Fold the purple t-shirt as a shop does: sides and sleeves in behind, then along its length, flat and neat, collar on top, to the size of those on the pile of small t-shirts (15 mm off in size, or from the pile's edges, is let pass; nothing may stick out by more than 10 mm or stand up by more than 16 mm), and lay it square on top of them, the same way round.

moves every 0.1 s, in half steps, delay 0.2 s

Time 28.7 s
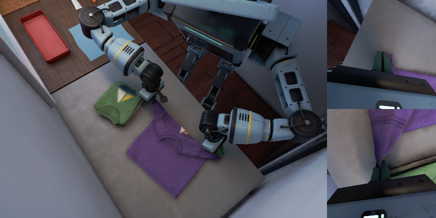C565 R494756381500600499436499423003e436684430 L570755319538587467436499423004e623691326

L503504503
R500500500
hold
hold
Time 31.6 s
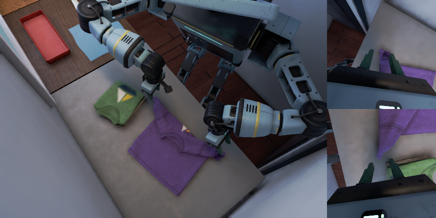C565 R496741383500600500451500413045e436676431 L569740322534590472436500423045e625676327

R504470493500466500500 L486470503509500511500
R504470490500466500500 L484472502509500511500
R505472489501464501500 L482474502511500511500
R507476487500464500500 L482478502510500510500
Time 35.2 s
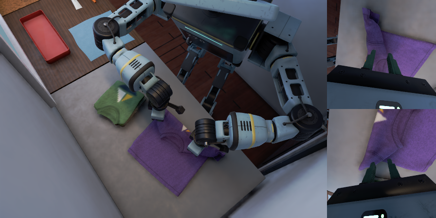C565 R503741356503600506481506402034e452679412 L542741321504600504435506424034e617680325

R503526480500534500500 L489526500
R503528480501534501500 L489528500501502499500
R501526479503534500500 L489526497
R500526480501534499500 L490526499501500499500
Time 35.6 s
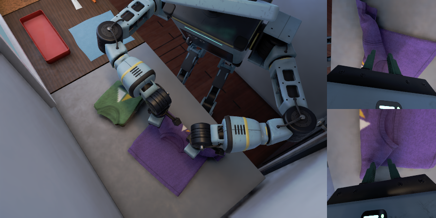C565 R504747351504600507456508410034e455681410 L539747321505600506435507424034e613683325

R500522486501528499500 L493522499501500499500
R501516490501520501500 L494516500
hold
R500502497500502500500
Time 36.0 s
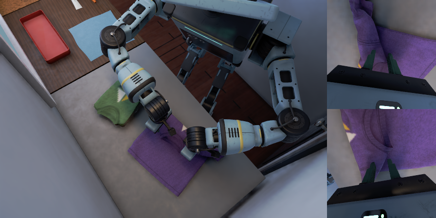C565 R504752348506600507437510423034e458685408 L537752321506600507435509425034e610686325

hold
hold
R500512500 L499512499
R500524500497500500500 L500522497
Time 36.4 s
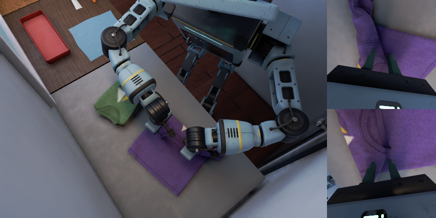C565 R504753347506600507435509425034e458686407 L537752321506600507435509425034e610686325

R500520500 L501516499
L500504500
hold
hold
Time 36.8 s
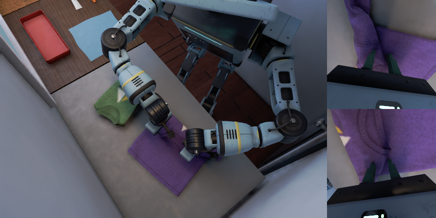C565 R504756347506600506435509424034e458687407 L537755321506600507435509425034e609688325

hold
R500502500 L500502500
hold
R500502500 L500502500
R500502500 L500502500
L500504500
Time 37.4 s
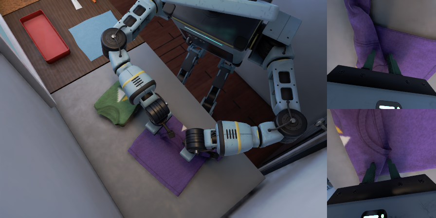C565 R504756347506600506435508424034e458687407 L537756321506600507435509425034e609688325

hold
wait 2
R500502500
L501502501
R500502500
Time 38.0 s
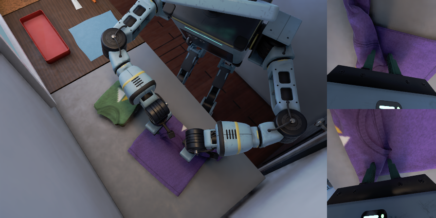C565 R504757347506600506435509424034e458688407 L537756321506600507435509425034e609688325

R500502500 L500504500
L500504500
R500502500 L500504500
R500502500
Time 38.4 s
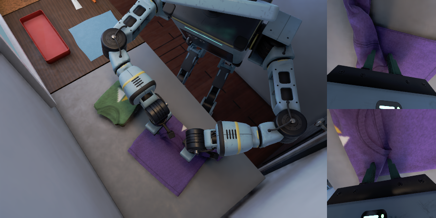C565 R504757347506600506435508424034e458688407 L537757321506600507435509425034e609689325

R500504500 L500504500
hold
R500502500
R500502500 L500504500
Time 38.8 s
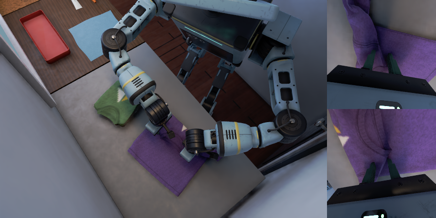C565 R504757347506600506435508424034e458688407 L537757321506600507435509425034e609689325

hold
R500502500 L500502500
R500504500
hold
hold
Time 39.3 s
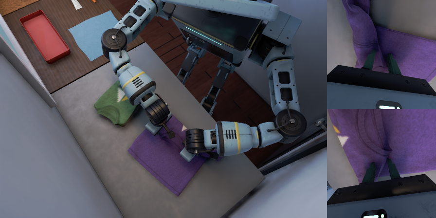C565 R504758347506600506435508424034e458688407 L537757321506600506435509425034e609689325

hold
R500500500500500500497 L500500500500500500497
R500498500 L500498500
R501498501500500500497 L501498501500500500497
L501498501
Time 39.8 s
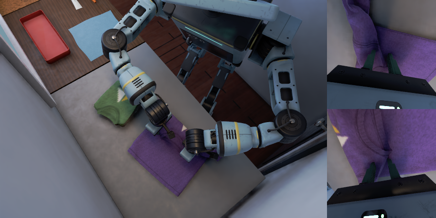C565 R504758347506600506435508424031e458689407 L537757321506600506435509425032e609689325

R500500500500500500497 L501498501500500500497
R500500500
R500500500500500500497 L500500500500500500497
hold
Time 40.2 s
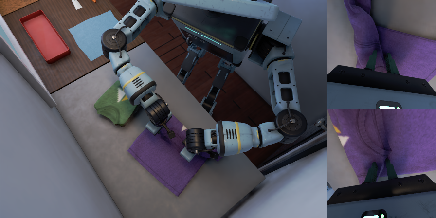C565 R504758347506600506435508424025e458688407 L538757321506600506435509425026e610689325

R500500500500500500497 L500500500500500500497
hold
R500500500500500500497 L500500500500500500497
hold
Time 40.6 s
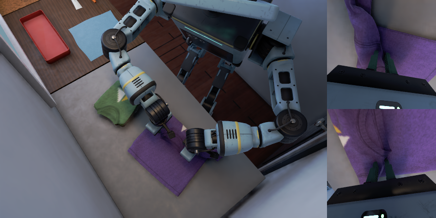C565 R504758348506600506435508424019e458688407 L538757321506600506435509425020e610689325

R500500500500500500497 L499500499500500500497
hold
R500500500500500500497 L500500500500500500497
hold
